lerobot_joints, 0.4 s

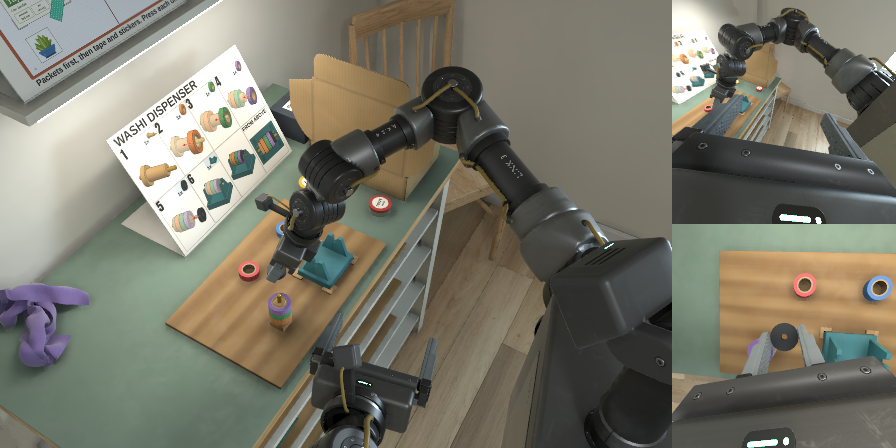R joints 107 48 -115 106 -61 -11 -38, 593 -343 119, 40 2 -92, 7 -100 1, 37. L joints 95 27 -63 143 -40 -16 -58, 319 -71 402, 3 -97 -24, -100 -3 -1, 110. Torso joints 666. Camera 233 383 1086, 22 -65 -72, -94 -33 1
{"right_j1.pos": 107.3, "right_j2.pos": 48.2, "right_j3.pos": -115.5, "right_j4.pos": 106.2, "right_j5.pos": -60.8, "right_j6.pos": -11.4, "right_j7.pos": -38.0, "right_grip.pos": 34, "left_j1.pos": 94.6, "left_j2.pos": 26.8, "left_j3.pos": -62.6, "left_j4.pos": 143.4, "left_j5.pos": -40.1, "left_j6.pos": -16.0, "left_j7.pos": -57.9, "left_grip.pos": 100, "t1.pos": 666.4}

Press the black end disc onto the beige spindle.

{"right_j1.pos": 109.2, "right_j2.pos": 47.2, "right_j3.pos": -113.5, "right_j4.pos": 118.6, "right_j5.pos": -65.0, "right_j6.pos": -13.2, "right_j7.pos": -28.8, "right_grip.pos": 24, "left_j1.pos": 94.6, "left_j2.pos": 26.7, "left_j3.pos": -62.6, "left_j4.pos": 143.3, "left_j5.pos": -40.1, "left_j6.pos": -16.0, "left_j7.pos": -57.9, "left_grip.pos": 100, "t1.pos": 666.4}
